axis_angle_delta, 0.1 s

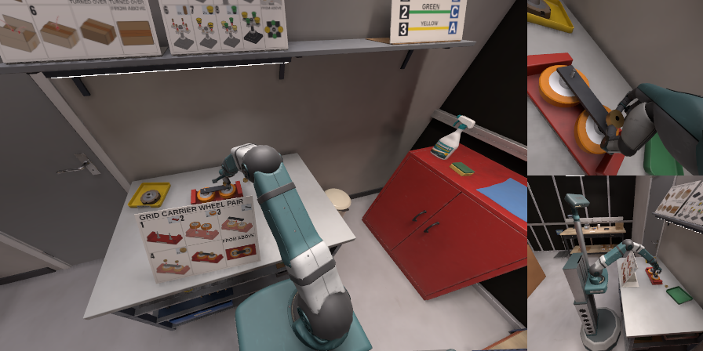R 710 162 85, -5 -1 -100, 97 22 -5, 15, tips 17 26 106, 18 67 108, 7 45 62. Base. Camera 19 150 792, 69 -20 -69, -28 -96 0

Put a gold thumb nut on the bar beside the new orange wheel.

position: 0.0 0.0 0.0; gripper: 0.0; thumb: 0.0 0.5 -0.2; index: 0.1 -0.9 -0.4; middle: 0.0 0.0 0.1
base: 0.0 0.0 0.0
